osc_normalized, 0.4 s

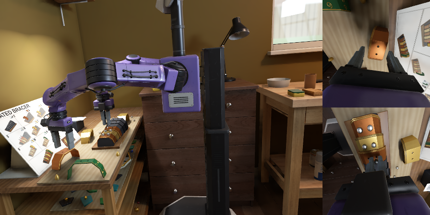R 452 47 113, 0 0 -100, 100 8 0, 13. L 553 292 92, 0 0 -100, 98 -22 0, 64. Base. Camera -12 1118 444, 15 -96 -24, -99 -13 -8

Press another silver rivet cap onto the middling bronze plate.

[0.000, 0.000, -0.095, 0.002, 0.002, 0.011, 0.93, 0.000, 0.000, 0.000, 0.000, 0.000, 0.000, -0.37, 0.000, 0.000, 0.000]
